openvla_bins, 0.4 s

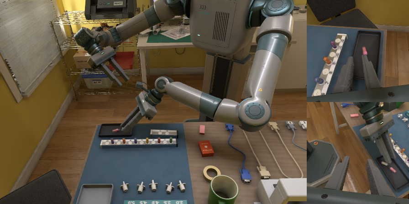R -143 -96 962, 64 75 12, -54 56 -62, 41. L -126 112 909, -67 69 27, -28 -57 77, 21. Camera 670, -4 -79 -61

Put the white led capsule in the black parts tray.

128 128 128 128 128 128 82 142 95 110 130 132 123 119
